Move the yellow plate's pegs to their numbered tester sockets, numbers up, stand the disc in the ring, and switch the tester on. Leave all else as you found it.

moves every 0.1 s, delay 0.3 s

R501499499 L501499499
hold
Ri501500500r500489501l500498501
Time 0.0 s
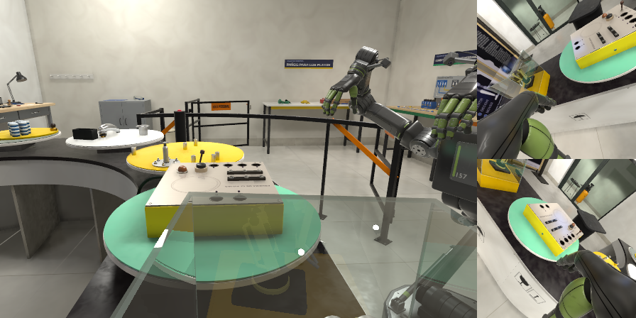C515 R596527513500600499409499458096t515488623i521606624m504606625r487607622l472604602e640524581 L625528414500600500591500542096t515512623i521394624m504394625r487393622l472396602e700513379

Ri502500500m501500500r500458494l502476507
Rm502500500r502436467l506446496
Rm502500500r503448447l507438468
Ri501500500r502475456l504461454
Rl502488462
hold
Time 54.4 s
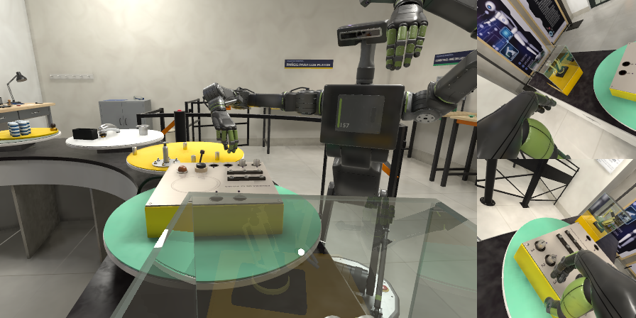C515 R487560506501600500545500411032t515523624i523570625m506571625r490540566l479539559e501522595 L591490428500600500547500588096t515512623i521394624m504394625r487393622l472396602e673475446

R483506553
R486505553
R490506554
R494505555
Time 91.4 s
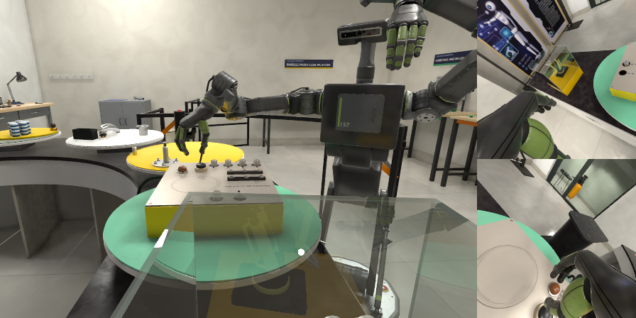C515 R463551463500600500405500468032t515523624i524570626m506570625r490540566l478539559e495527545 L591491428500600500547500588096t515512623i521394624m504394625r487393622l472396602e673474446

R479499549501505500500
R479502549500505500500
R479502549500505500500
R479503549500505500500
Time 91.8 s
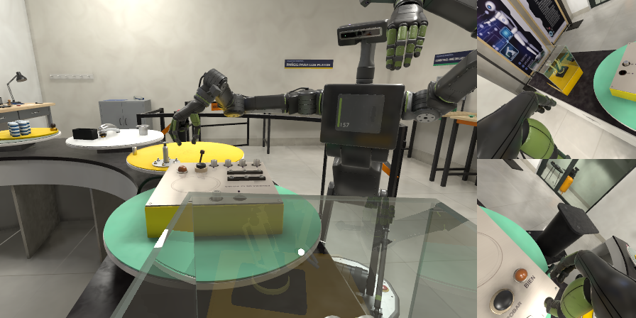C515 R454549484500600500403499475032t515523624i524570626m506570625r490540566l478539559e493526563 L591491428500600500547500588096t515512623i521394624m504394625r487393622l472396602e673474446

R479503549500505500500
R480504550500505500500
R479503550501505500500
R479503549501505500500
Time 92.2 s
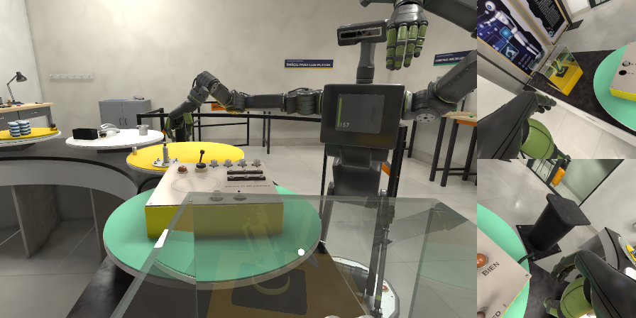C515 R444551505500600500402500482032t515523624i524570626m506570625r490540566l478539559e496524579 L591491428500600500547500588096t515512623i521394624m504394625r487393622l472396602e673475446

R479504549500505500500
R479504549500505500500e510494522
R479503549500505500500e510497519
R479503549500505501500
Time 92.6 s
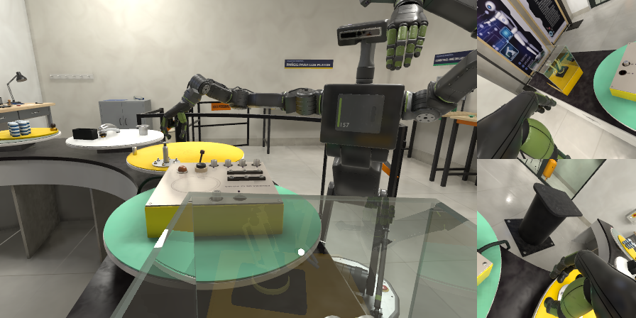C515 R434553527500600500401500490032t515523624i524570626m506570625r490540566l478539559e500521593 L591491428500600500547500588096t515512623i521394624m504394625r487393622l472396602e673475446

R479503549500505501500
R479503549500505500500
R479504549500505500500
R479506549500504501500
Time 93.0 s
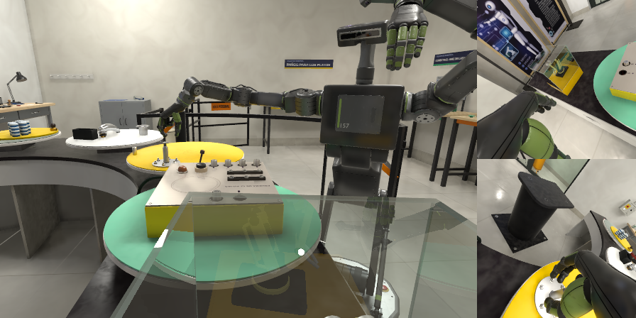C515 R424555548500600500400500497032t515523624i524570626m506570625r490540566l479539559e504519601 L591491428500600500547500588096t515512623i521394624m504394625r487393622l472396602e673475446

R479510548500504501500
R480513547500504501500
R481517546500504500500
R482519542501504500500
